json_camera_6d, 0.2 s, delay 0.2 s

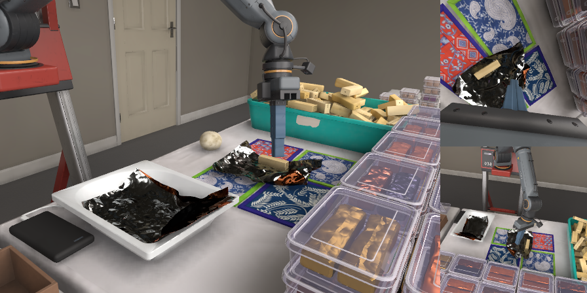R 134 12 799, 2 100 10, 25 9 -96, 0. Camera 352, 4 -94 -34
{"arm": {"position": [0.134, 0.012, 0.799], "rotation": [0.968, -0.040, 0.248, 0.251, 0.090, -0.964], "gripper": 0.000}}

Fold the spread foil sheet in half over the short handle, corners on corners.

{"arm": {"position": [0.138, 0.058, 0.803], "rotation": [0.968, -0.048, 0.246, 0.249, 0.096, -0.964], "gripper": 0.000}}
